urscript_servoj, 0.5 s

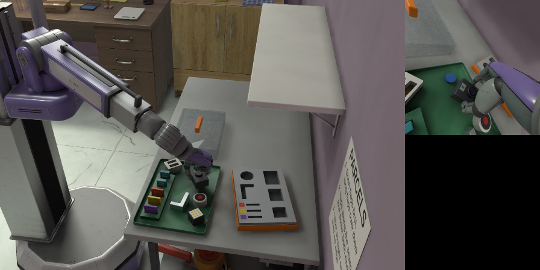R joints 29 77 90 36 -61 -71, 623 -204 58, -1 0 -100, 88 48 0, 22, tips 15 15 122, 16 73 123, 7 31 74, -8 28 67, -17 30 58. Torso joints 650. Base. Camera 768 -1238 997, -10 80 -59, 99 13 0
servoj([0.5103, 1.3379, 0.090, 0.6234, -1.0571, -1.2475])
rq_move(194)
set_thumb([0.015, 0.015, 0.122])
set_index([0.016, 0.073, 0.123])
set_middle([0.007, 0.031, 0.074])
set_ring([-0.008, 0.028, 0.067])
set_little([-0.017, 0.030, 0.058])
set_torso([0.650])
set_base([0.000, 0.000, 0.0000])

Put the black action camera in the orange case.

servoj([0.3811, 1.4003, 0.162, 0.5099, -0.9482, -0.9282])
rq_move(234)
set_thumb([0.016, 0.035, 0.118])
set_index([0.018, 0.052, 0.119])
set_middle([0.007, 0.033, 0.070])
set_ring([-0.008, 0.029, 0.063])
set_little([-0.016, 0.030, 0.058])
set_base([0.000, 0.000, -0.0001])
